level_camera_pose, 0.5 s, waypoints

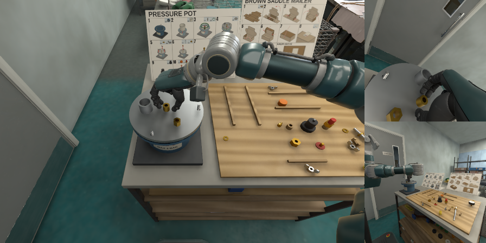R -46 369 352, -12 99 6, -94 -13 31, 30, tips 15 25 125, 23 69 126, 6 70 126, -10 40 66, -21 39 59. Base. Head 0 52. Camera 541, 0 79 62, 100 0 0
R489592338488599506406487531030t500500500i500500500m500500500r500500500l500500500 B500500500 E500500

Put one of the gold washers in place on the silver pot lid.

R488584338488599506406487531030r500500499
